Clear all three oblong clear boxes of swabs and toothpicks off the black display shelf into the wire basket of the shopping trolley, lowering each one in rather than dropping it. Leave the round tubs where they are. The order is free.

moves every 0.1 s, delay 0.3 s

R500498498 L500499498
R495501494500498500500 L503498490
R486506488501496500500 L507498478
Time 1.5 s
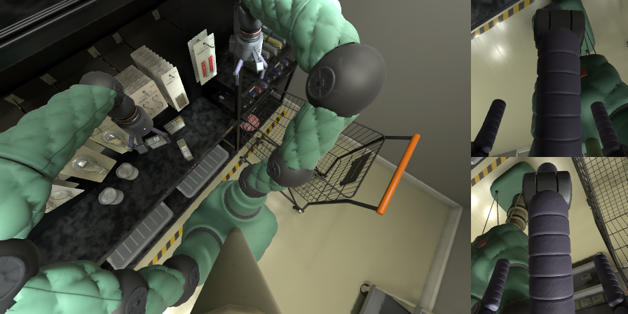C569 R510610377500600500564500577102e540540294 L424626316500600500564500577102e431542231

R476512479501492500500 L511498461
R467515472502490501500 L511498446
R462518468502488501500 L506499436
R460520467502487501500 L497499431
R459521467501487501500 L486499431
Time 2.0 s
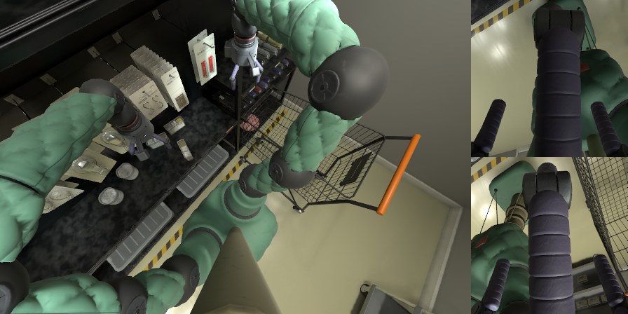C569 R505613373500600500560500580102e541541293 L426626308500600500564500577102e432541226

R459521467501487501500 L476499433
R459520468501487501500 L467499436
R461520468501488501500 L460499439
R464518471501489501500 L458498443
R470515475501490501500 L458498447
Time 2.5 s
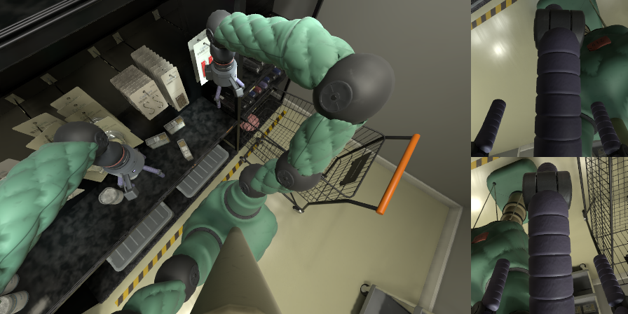C569 R489622360499600503544498590102e543542293 L422626282500600500564500577102e434539201

R479510483501493501500 L463498454
L469499461
R497501496 L479498473
L488498485
hold
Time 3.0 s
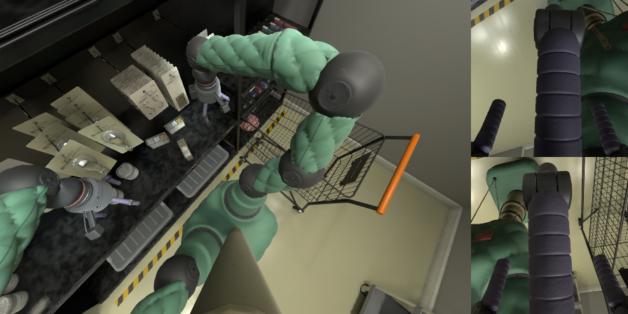C568 R476629351498600504531497595102e543543296 L406626260501600500564499577102e439541184

hold
L500499499
hold
hold
hold
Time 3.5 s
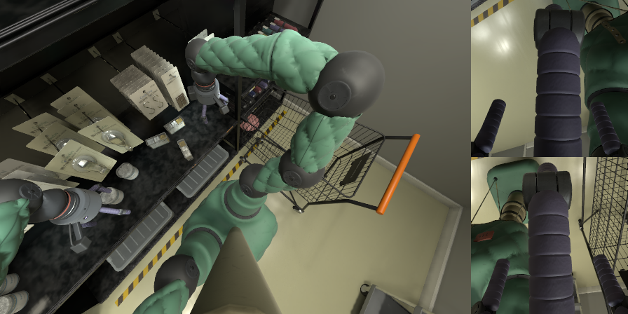C568 R475629350498600504531497595102e543543296 L402626255500600500564500577102e441541181

R501498499 L501498499
R501497498 L501497498
hold
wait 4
R501501499 L501501499
R501505499e500506500 L501505499e499505501
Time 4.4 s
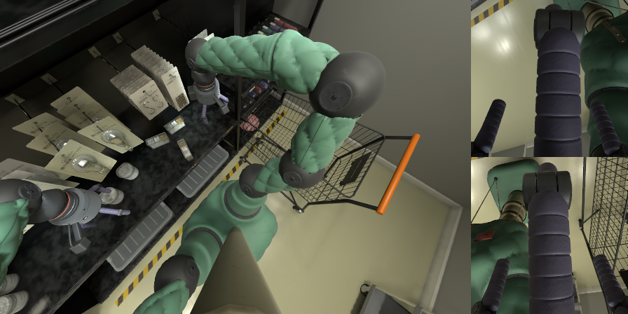C568 R475629350498600504531497595102e543543296 L402626255500600500564500577102e441541180

R501510499e500511500 L501510499e499511500
R501515499e500517500 L501515499e500517500
R501519499e500521500 L501519499e500521500
R501523499e500524500 L501523499e500524501
R501528499e499526501 L501528499e499525501
R501530499e498527501 L501531499e499527502
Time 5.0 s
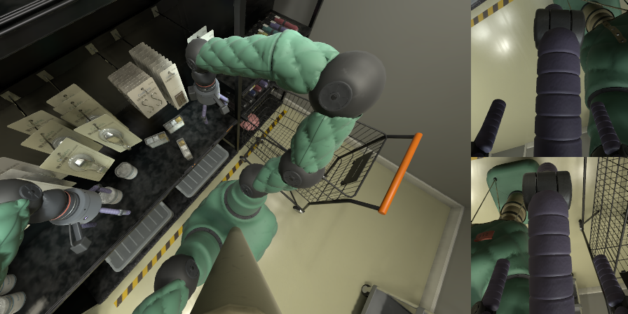C568 R475629350498600504531497595102e543543296 L402626255500600500564500577102e441540180

R500529499e499526501 L501529499e499526502
R501526499e499526500 L500526500e500526501
R501523499e500525500 L500523499e500524500
R501523499e500525500 L501523499e500525500
R501524499e500525501 L501525499e499525500
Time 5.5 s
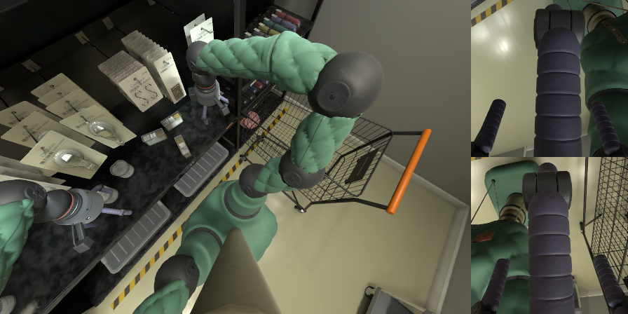C568 R475630350498600504531497595102e543543296 L402628255500600499564500577102e441540181

R500526499e500527501 L501526500e499527500
R500527499e500528500 L501527499e500528500
R501526499e500528500 L501526499e500528500
R501526499e500528500 L501526499e500528500
R501527499e500528500 L501527499e500528501
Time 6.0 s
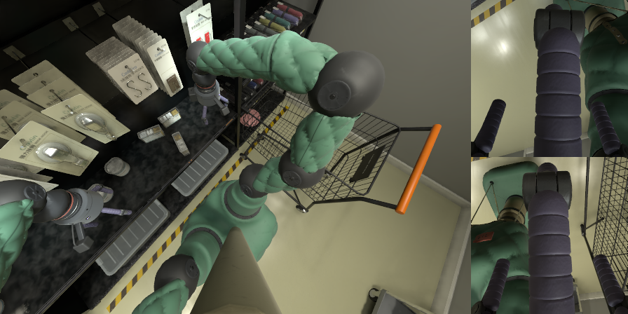C568 R475630350498600504531497595102e543542296 L402628255500600500564500577102e440540181

R500527499e499527500 L500527499e500527501
R501523500e500525500 L500523499e500525500
R501522499e500525500 L500522499e500525500
R501522499e501525500 L501523499e500525500
R500525499e500526500 L501525500e499526500
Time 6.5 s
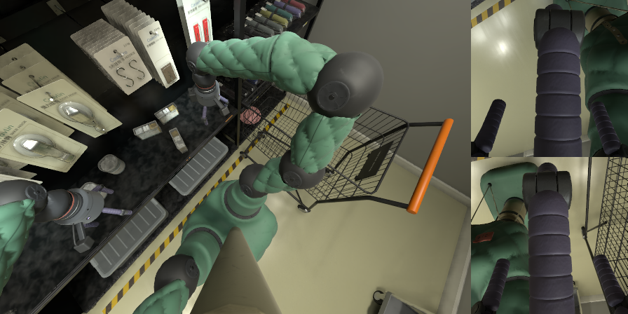C568 R475631350498600504531497595102e542543296 L402628255500600500564500577102e441540181

R500525499e500527500 L501525499e500527500
R501526499e499527500 L501526499e500527500
R501525499e500526500 L501525499e500526500
R501525499e500526500 L501525499e499526501
R501525500e500526501 L500525499e499526501
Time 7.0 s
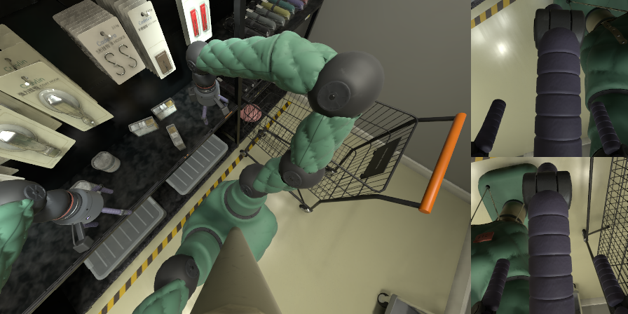C568 R475630350498600504531497595102e543542296 L402628255500600500564500577102e440540181

R500525500e500527500 L500525500e500527500
R501525499e500527500 L501525499e500527500
R501525499e500527500 L501525499e500527500
R501525499e500527500 L501526499e500527500
R500526499e500527501 L500526499e500527501
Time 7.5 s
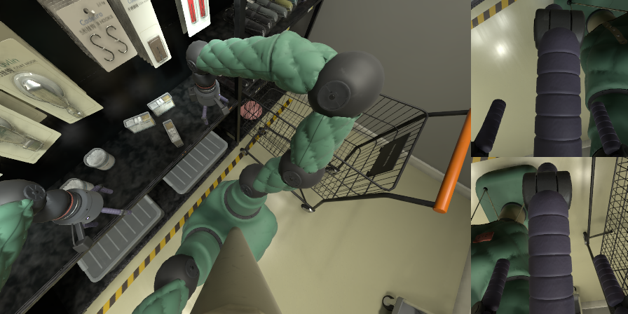C568 R475630350498600504531497595102e543542296 L402628255500600500564500577102e440540181

R500526499e500527500 L500525500e500527500
R500526499e500527500 L501525499e500527500
R501524499e500527500 L501524499e500527500
R501521500e501526499 L501522499e500527499
R501517500e501524499 L500517500e500525499
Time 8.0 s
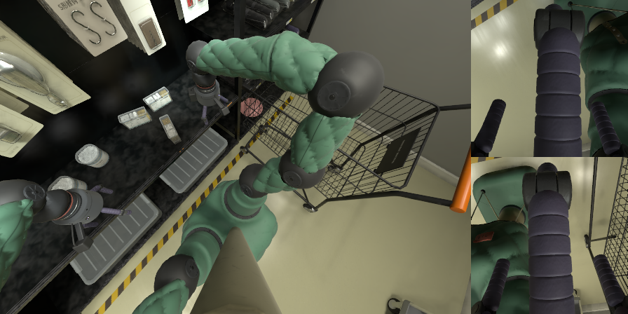C568 R475630350498600504531497595102e543542296 L402627255500600500564500577102e441540181

R500512499e501518500 L500512500e500518499
R500507499e500510500 L501507499e500510500
hold
L501501499
hold
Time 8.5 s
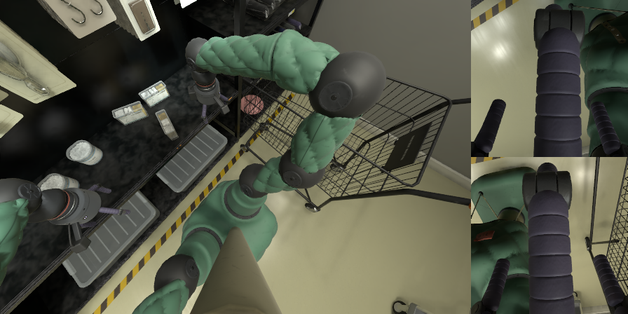C568 R475628350498600504531497595102e543543296 L402625255500600500564500577102e441540181

hold
hold
R490503497500498501500
R479508495501496501500
R466515493501494500500
R457519491501493500500
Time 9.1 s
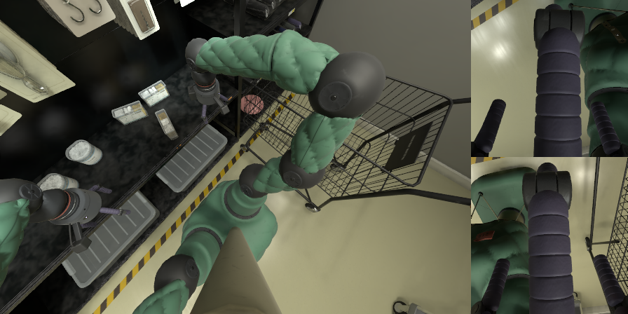C568 R475629350498600504531497595102e543544296 L402626255500600500564500577102e441541181

R450521489501491500500
R446523488501490501500
R444523489502489501500
R444524489502489501500
R447522489502489501500
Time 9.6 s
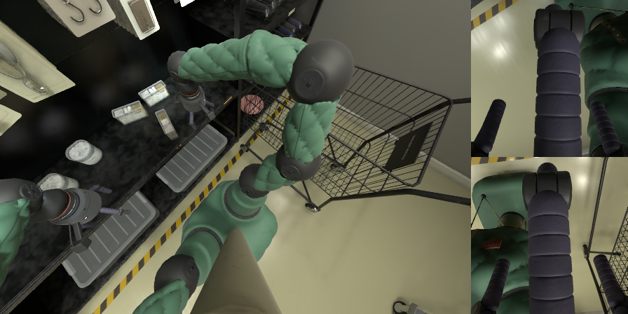C568 R459636347497600505522496598102e534544303 L402626255500600500564500577102e441541181

R451520490502489502500
R459517492501490502500
R467513493501492501500
R479508496501494501500
hold
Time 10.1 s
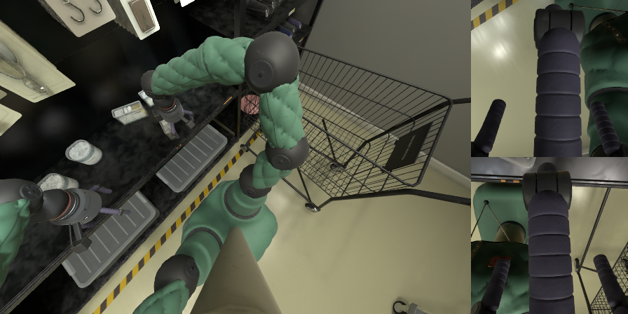C568 R437646343496600507506493600102e516547312 L402626255500600500564500577102e441541180

R497500499500499501500
hold
hold
hold
R492502507
R482505514501500500500
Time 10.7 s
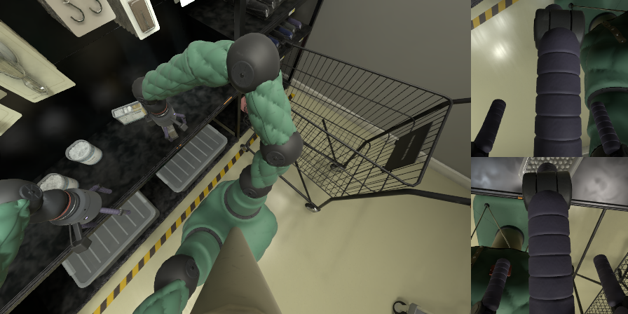C568 R430649342495600507500493600102e508549314 L402626255500600500564500577102e441541180

R472509522
R466511527
R463512529501500500500
R462514530
R468520525
R476526519501500500500
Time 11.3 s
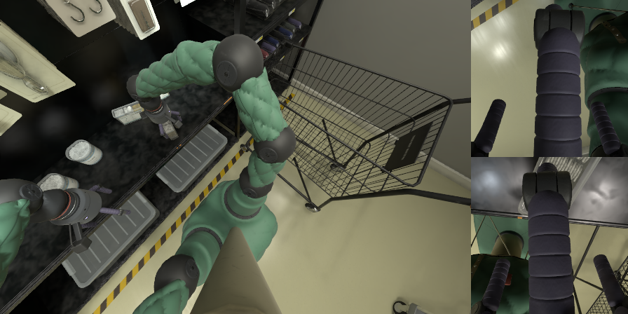C568 R422651348495600508500492600102e500552318 L402626255500600500564500577102e441541180

R487529511
R494528504
R499525500
R501520499
R502513499500500500500
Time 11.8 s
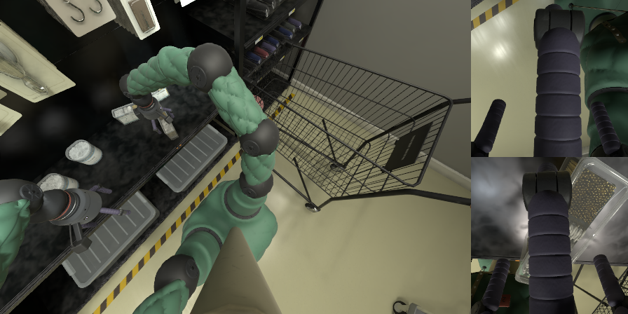C569 R410661357496600508500492600102e486560325 L402626255500600500564500577102e441541180

hold
hold
R501499500500500500460
R501499500500500500460
R500499500500500500460
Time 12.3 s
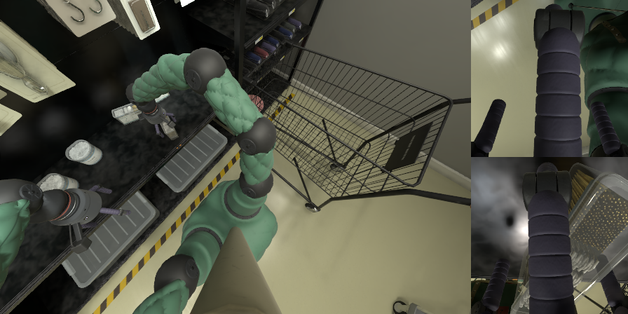C569 R410669358496600508500492600102e483563327 L402626255500600500564500577102e441541180

hold
hold
R501498499500500500461
hold
hold
hold
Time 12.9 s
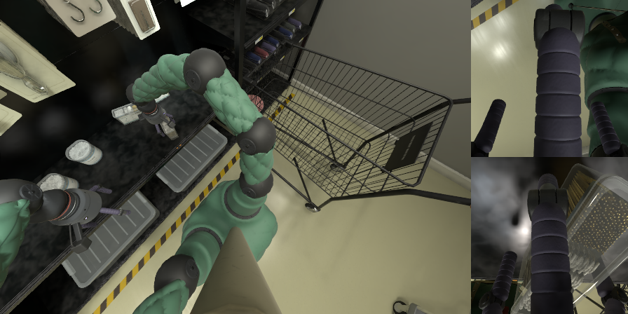C569 R410669358496600508500492600076e483564327 L402626255500600500564500577102e441541180

hold
R501497500500500500490
R501491500
R502484499
R507478494
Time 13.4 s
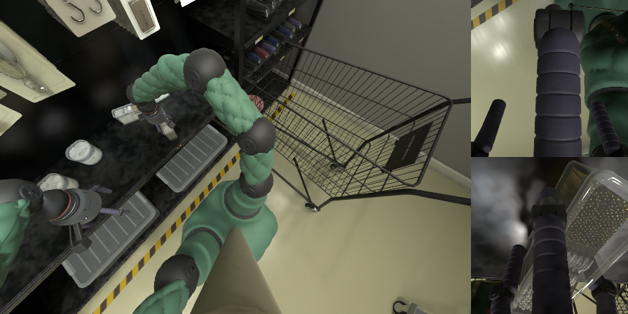C569 R410669357496600508500492600066e483564327 L402626255500600500564500577102e441541180

R514476489501500501500
R520478484
R522483483
R517489487
hold
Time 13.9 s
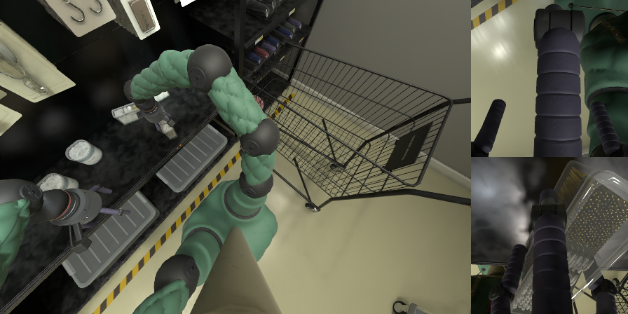C569 R412663355496600509500491600066e486560325 L402626255500600500564500577102e441541180

hold
hold
hold
hold
R513494506500501500500
R526489512499502499500
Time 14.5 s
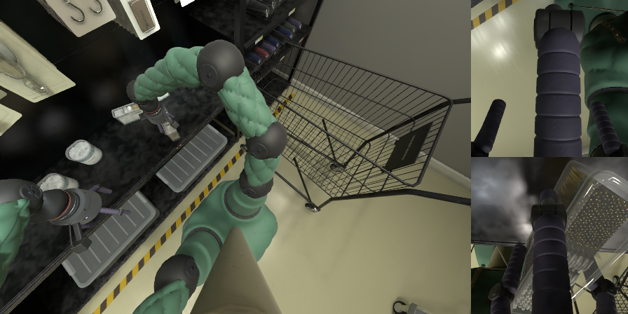C568 R417659352495600509500491600066e493556322 L402626255500600500564500577102e441541180

R541483520498503498500
R551479524498504498500
R557476527498505497500
R561475528498506498500
R562473529498506497500
R562472529499506498500
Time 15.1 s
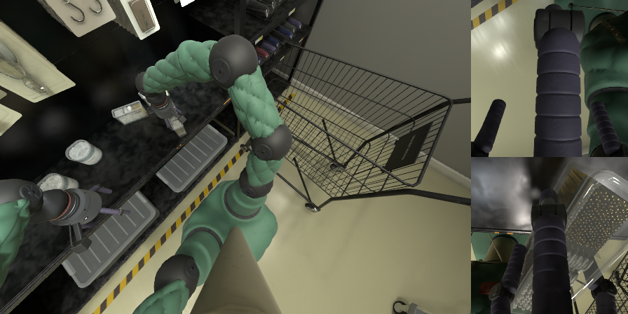C569 R428655357497600507503493600066e501553322 L402626255500600500564500577102e441541180

R562471529499507498500
R562471528500507499500
R562470528500507499500
R561469528500507499500
R560467528501507500500
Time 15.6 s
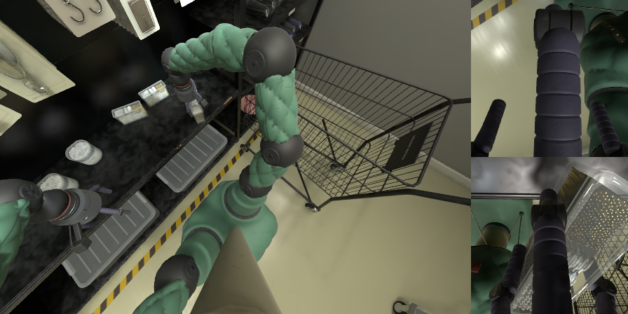C569 R453645369500600505511495599066e518549319 L402626255500600500564500577102e441541180

R560467528502507500500
R561467527502507501500
R560467527502508501500
R560467527502508501500
R560468528502508500500
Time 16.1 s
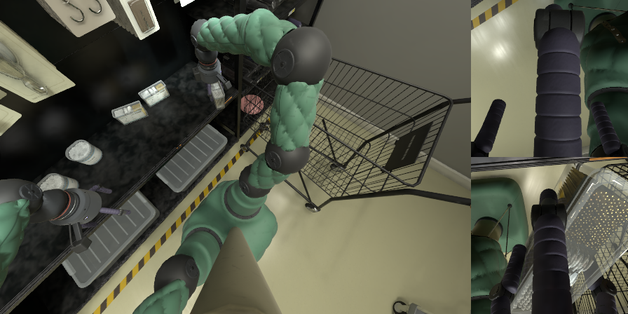C569 R478633381500600505521495598066e530545312 L402626255500600500564500577102e441541180

R562472528502508500500
R563477529502508500500
R565485529502509500500
R566493529501509500500
R566502529501510500500
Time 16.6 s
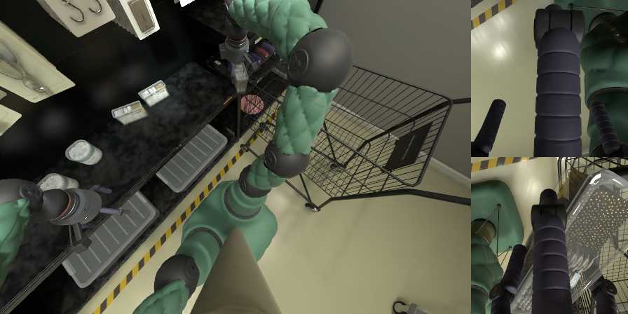C569 R503620393499600508532493595066e535543308 L402626255500600500564500577102e441541180

R565510529501510500500
R563518529501510500500
R561524528501510500500
R558532526501510500500
R555539524501509499500
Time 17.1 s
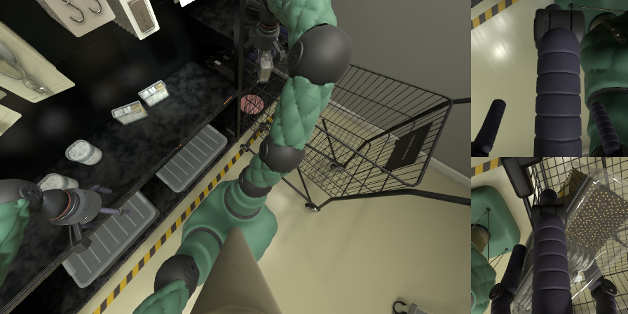C569 R530619405498600509544493589066e536545313 L402626255500600500564500577102e441541180

R549547522501508499500
R543553519501507499500
R534559515501506500500
R526564511501505500500
R517568507
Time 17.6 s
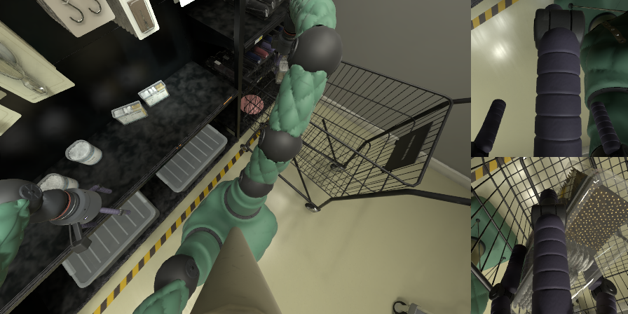C569 R554632416499600510556492583066e540553326 L402626255500600500564500577102e441541180

R510571504500502499500
R504572502
R501572500
R499572499
R499572498501500500500
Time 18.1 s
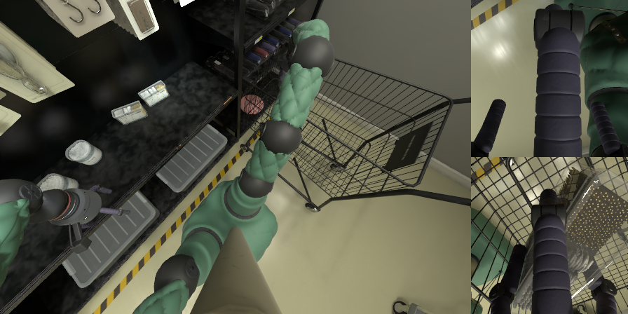C569 R565659421500600510561492579066e545564337 L402626255500600500564500577102e440541180

R499572498
R499570498
R499566499
R499559499
R499549499
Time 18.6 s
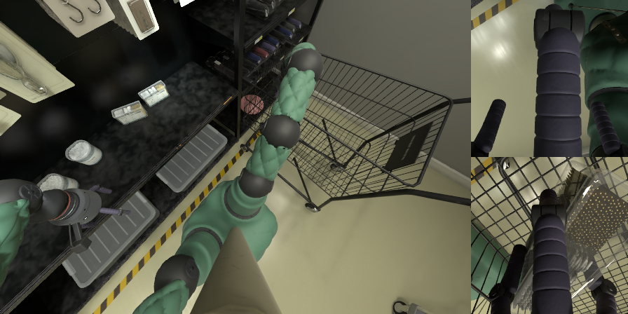C569 R565690421500600510561492579066e548578346 L402626255500600500564500577102e441541180

R499539499
R500531499
R500526499
R500522498
R500517499
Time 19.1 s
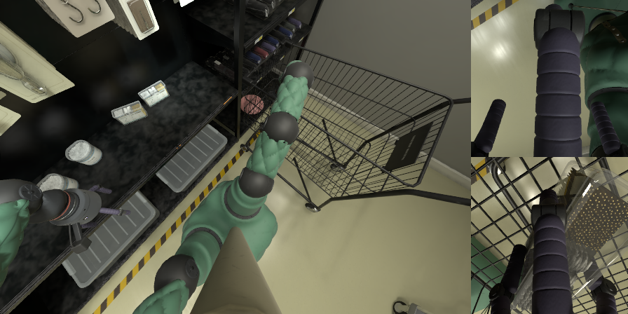C569 R565714421500600510561492579066e550593353 L402626255500600500564500577102e440541180

R500510499
R500504499
hold
hold
R499502498500500501535
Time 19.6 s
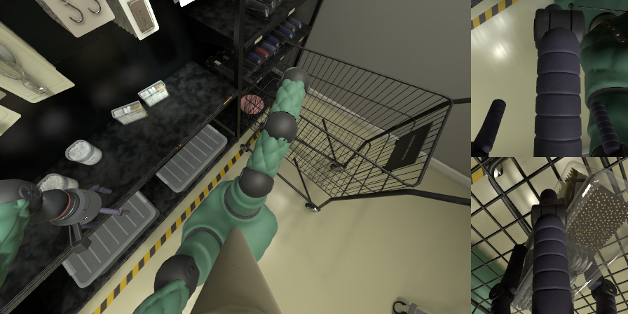C569 R565724421501599510561492579066e551600356 L402626255500600500564500577102e441541180

hold
hold
hold
hold
hold
hold
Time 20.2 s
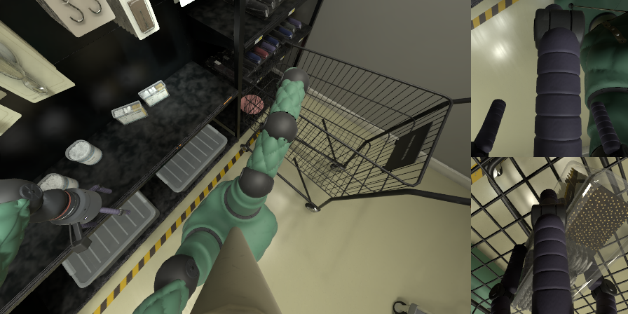C569 R565724421501600510561492578069e551600356 L402626255500600500564500577102e440541180

hold
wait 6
R499484500
R499470500
R500454500
R500445499
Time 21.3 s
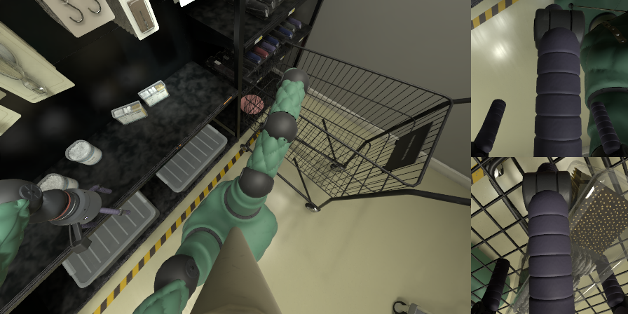C569 R565725421500600510561492578102e551601356 L402626255500600500564500577102e440541180

R500437499
R500432499
R500429499
R500428499
R500427499
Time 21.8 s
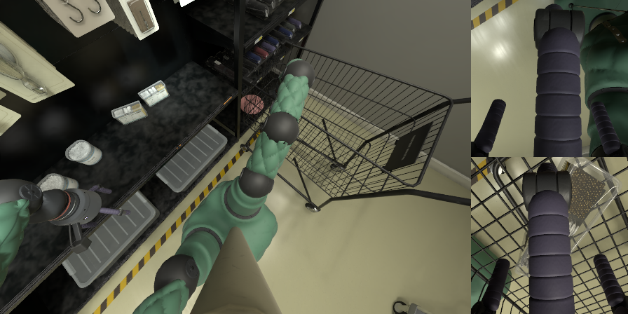C569 R565708421500599510561492578102e549588352 L402626255500600499564500577102e440541180

R499427499
R497427497
R493428495500499501500
R487429492500498502500
R480431489500498503500
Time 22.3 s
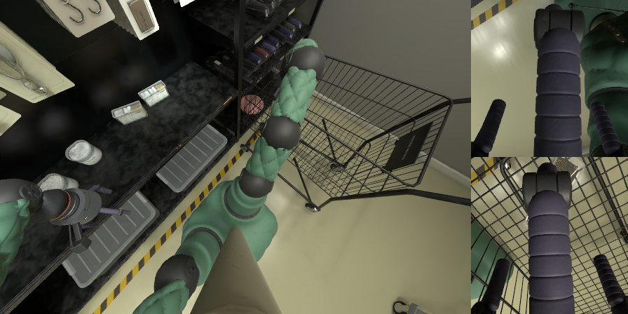C569 R565679421500599510561492578102e547572342 L402626255500600499564500577102e440541180

R473435485500497504500
R466439481500497504500
R460444477500496505500
R455449475500495506500
R450455473500495507500
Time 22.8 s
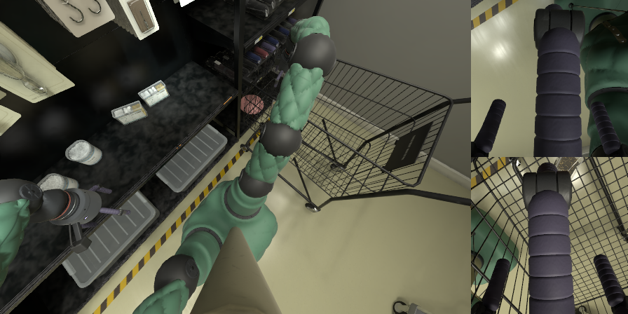C569 R559650418498599511560493580102e543558332 L402626255500600499564500577102e440541180

R446460472500495507500
R441467472499495507500
R438474472499494508500
R435484474499494508500
R433493475499494508500
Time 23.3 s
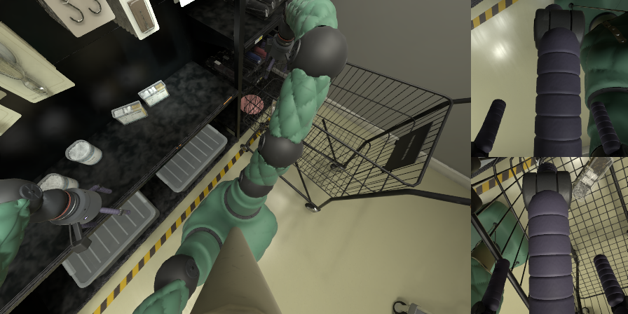C569 R540630409489599511555497583102e539548318 L402626255500600499564500577102e440541180

R432503477499494507500
R432511479499494507500
R433519482500495507500
R434524484500495507500
R434527486500495506500
